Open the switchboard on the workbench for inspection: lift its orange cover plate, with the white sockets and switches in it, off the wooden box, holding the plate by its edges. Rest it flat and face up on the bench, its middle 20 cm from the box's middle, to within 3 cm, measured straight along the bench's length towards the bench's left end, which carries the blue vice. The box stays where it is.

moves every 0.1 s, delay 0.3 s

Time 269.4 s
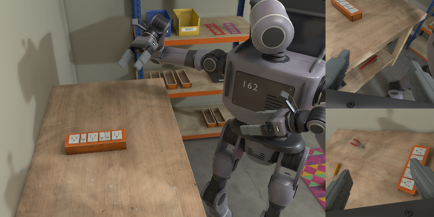C533 R466624514446550432434526571094e493649600 L571647457434547558567502575094e649680423

hold
R499502500
R497506500500501501500
R493514500499502501500
R490523500499503501500
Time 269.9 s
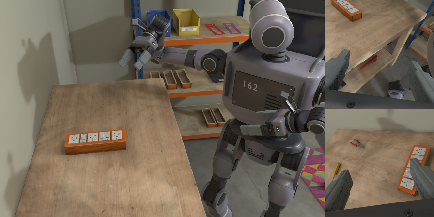C533 R466624514446550432434526571094e493649600 L571647457434547558567501575094e649680423

R486532499499505501500
R483540498498507500500
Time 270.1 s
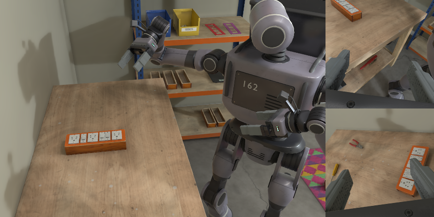C533 R465626514445550433435525572094e493651600 L571647457434547558567501575094e649680423

R482545495498508498500
R483546492499508496500
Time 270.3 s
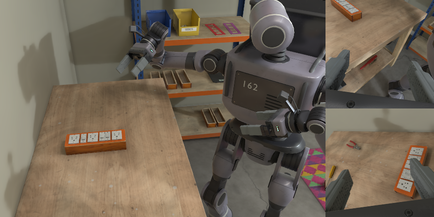C533 R463632513443549434437525573094e494656600 L571647457434547558567501575094e649680423

R483546490502509494500
R484545488504509491500e495486502
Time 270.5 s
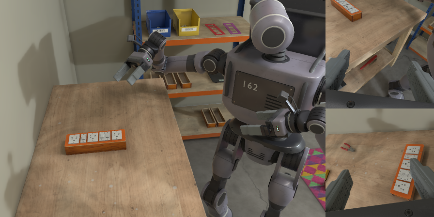C533 R459641513440548436441527576094e496664599 L571646457434547558567501575094e649680423

R487536487505508491500e488475499
R490526489505506493500e487470498
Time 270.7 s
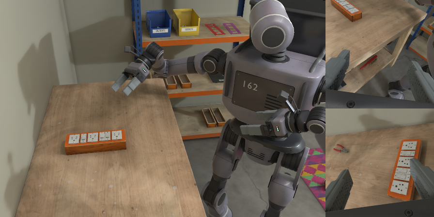C533 R455652510438550440447529580094e499669599 L571646457434547558567502575094e649680423

R492519491505505494500e487469495
R493519493506505494500e488477492
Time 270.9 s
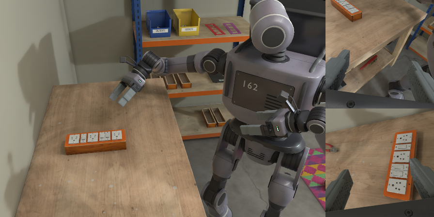C533 R452662507438557446455530584094e498666600 L571646457434547558567502575094e649680423

R492517494506505494500e489496483
R492517494506504494500
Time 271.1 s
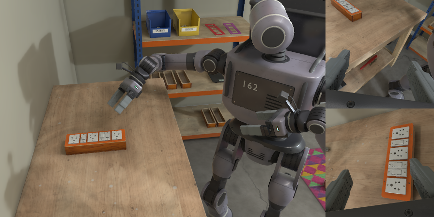C533 R449667505438562452460528587094e495660599 L571646457434547558567502575094e649680423

R494517492507504494500
R493518491509505493500e491520468
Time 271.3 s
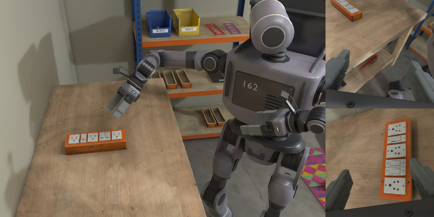C533 R447671504439567457465526590094e492654597 L571647457434547558567502575094e649680423

R491520490511505492500e491516461
R491520490512505492500
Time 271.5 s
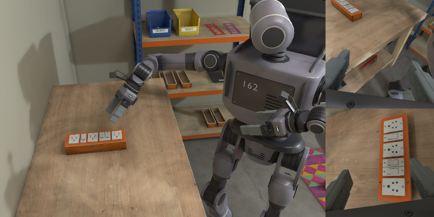C533 R446674503441571463469523592094e490657592 L571647457434547558567502575094e649680423

R492517491511505493500
R493513493509505494500
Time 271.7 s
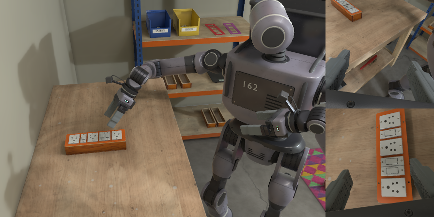C533 R444678501443577471474517595094e488662585 L571647457434547558567502575094e649680423

R495509495507504495500
R496506497505502496500
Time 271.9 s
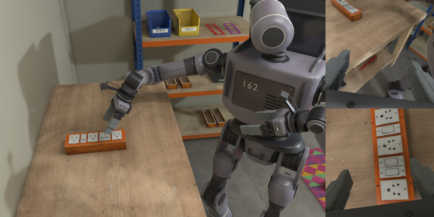C533 R442683498447583480479510597094e486665576 L571646457434547558567502575094e649680423

R498504498503501498500
R499502499502501499500e499498497
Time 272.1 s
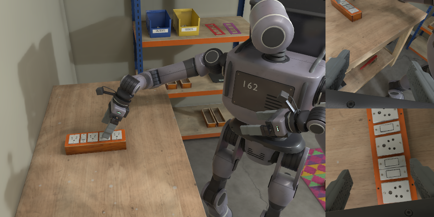C533 R440685497451586488483504598094e486666569 L571647457434547558567502575094e649680423

Re498495499
hold
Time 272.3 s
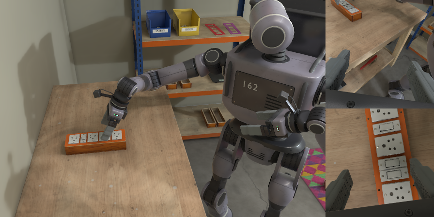C533 R439686496453588491484501599094e485667565 L571647457434547558567502575094e649680423

hold
hold
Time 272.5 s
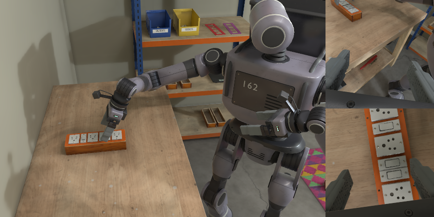C533 R439687496453588493485500599094e485666564 L571647457434547558567501575094e649680423

R499502503
R498505506
R495510510
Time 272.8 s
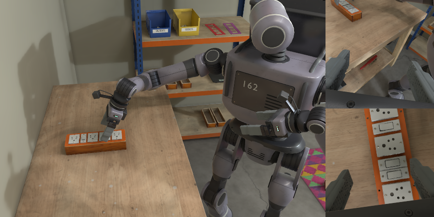C533 R439687496453588493485500599094e485665564 L571646457434547558567501575094e649680423

R493514512
R493516509
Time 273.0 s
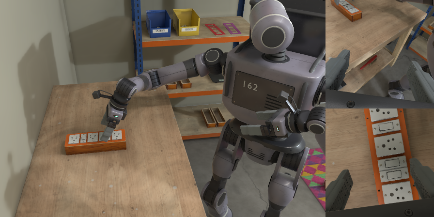C533 R439687496453588493485500599094e485666565 L571647457434547558567501575094e649680423

R493516505
R493514502
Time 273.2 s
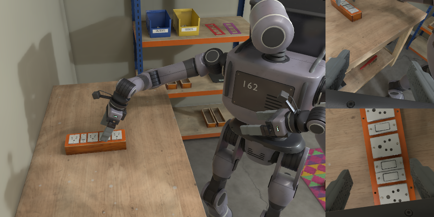C533 R438689499453588493485500599094e485666567 L571646457434547558567501575094e649680423

R494511500
R497507499
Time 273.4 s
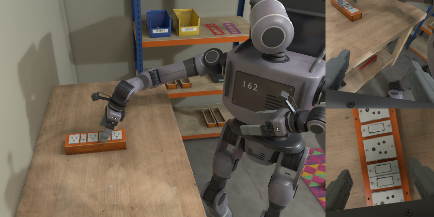C533 R436693501453588493485500599094e486666570 L571646457434547558567502575094e649680423

R498504500
hold
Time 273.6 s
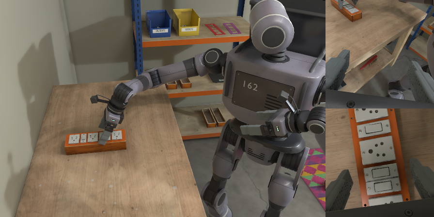C533 R435696501453588493485500599094e486667570 L571646457434547558567501575094e649680423

hold
hold
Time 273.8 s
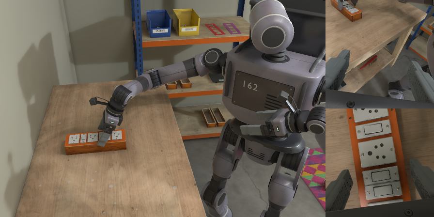C533 R434698501453588493485500599094e486667570 L571647457434547558567501575094e649680423

R500500500500500500494
hold
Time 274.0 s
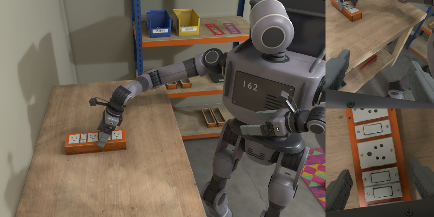C533 R434698501453588493485500599094e486667570 L571646457434547558567501575094e649680423

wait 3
R500500499500500500494
hold
